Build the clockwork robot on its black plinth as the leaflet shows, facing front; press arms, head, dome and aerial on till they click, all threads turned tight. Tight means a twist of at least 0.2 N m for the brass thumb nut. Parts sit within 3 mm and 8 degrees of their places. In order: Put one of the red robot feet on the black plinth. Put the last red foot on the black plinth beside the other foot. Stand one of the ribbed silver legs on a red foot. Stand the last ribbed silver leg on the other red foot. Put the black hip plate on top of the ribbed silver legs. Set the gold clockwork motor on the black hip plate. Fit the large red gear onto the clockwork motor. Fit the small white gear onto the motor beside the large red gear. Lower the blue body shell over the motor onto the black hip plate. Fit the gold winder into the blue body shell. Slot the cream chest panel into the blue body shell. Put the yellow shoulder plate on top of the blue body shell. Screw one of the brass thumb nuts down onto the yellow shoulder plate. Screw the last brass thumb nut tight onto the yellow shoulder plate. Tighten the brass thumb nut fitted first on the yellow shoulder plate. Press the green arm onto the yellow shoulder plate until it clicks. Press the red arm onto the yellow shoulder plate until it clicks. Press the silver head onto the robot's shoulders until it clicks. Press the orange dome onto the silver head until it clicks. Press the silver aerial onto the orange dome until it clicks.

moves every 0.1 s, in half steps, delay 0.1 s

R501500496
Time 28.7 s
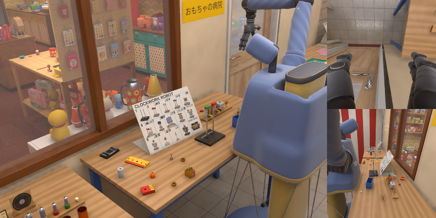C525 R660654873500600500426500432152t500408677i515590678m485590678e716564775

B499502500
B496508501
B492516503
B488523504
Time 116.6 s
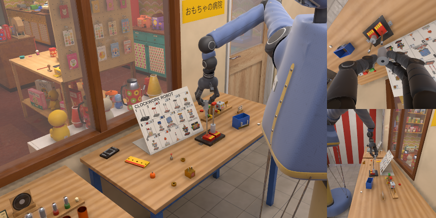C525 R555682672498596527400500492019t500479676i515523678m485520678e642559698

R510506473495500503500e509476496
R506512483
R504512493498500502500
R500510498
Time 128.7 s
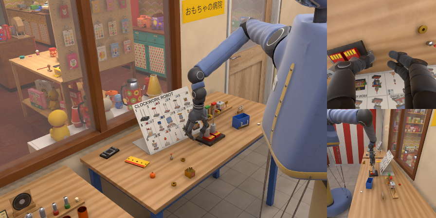C525 R537723649495600507411499455035t500470677i515528678m485528678e617587701

R459504464492476498500e460516497
R452502459492472500500e456516497
R447498454492468500500e450516495
R444494455492466500500e446514492
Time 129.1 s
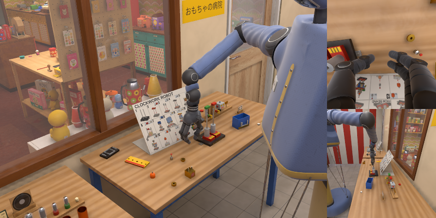C525 R527724640495600499422496438035t500470677i515528678m485528678e607592700

R452494459494470501500e453514492
R455492462494472501500e455510492
R455490464494472501500e453504492
R451488461496470501500e449504491
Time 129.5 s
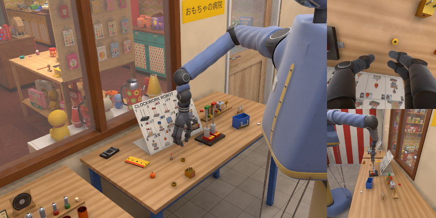C525 R517722633496600494436493424035t500470677i515528678m485528678e598594699

R451486463496470501500e447504489
R450482465496468501500e449500489
R452480465496468501500e449492489
R452478465497468503500e448490487
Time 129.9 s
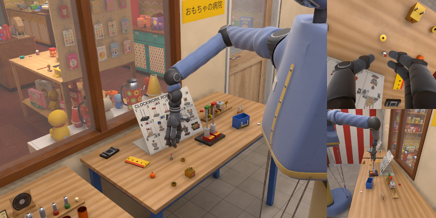C525 R504718624497599489459489409035t500470677i515528678m485528678e583594696

R452474467497468503500e450484487
R452472467498468502500e444484484
R453470469500470502500e448482485
R453468471500470502500e447478482
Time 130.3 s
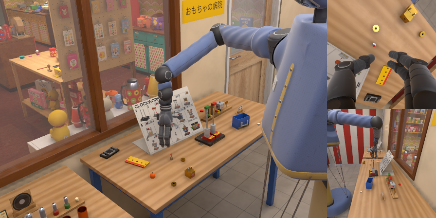C525 R493712617499599486483486402035t500470677i515528678m485528678e571590692

R455466474500468502500e450470483
R455464474499468504500e451470481
R456462476501470504500e455470482
R458460479502470502500e451468479
